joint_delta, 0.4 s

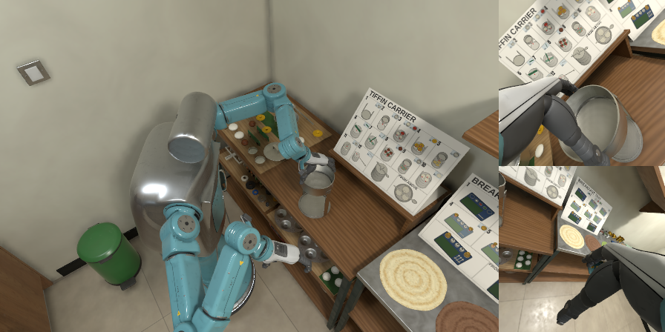R joints 64 75 -16 140 81 -102 53, 401 -313 1051, 0 0 -100, 100 0 0, 96, tips 15 -12 123, 21 106 124, 4 106 125. L joints 106 26 -91 111 58 -99 109, 534 95 952, 3 -5 -100, -90 -44 -1, 96, tips 15 24 117, 21 -116 118, 4 -115 120. Torso joints 226. Base. Camera 393 -703 1947, -10 65 -75, 99 5 -9

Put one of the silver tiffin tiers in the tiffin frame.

R499500500500500501500500t500500500i500500500 L443496441495427548538500t500478507i499521507m501510502 B500500500
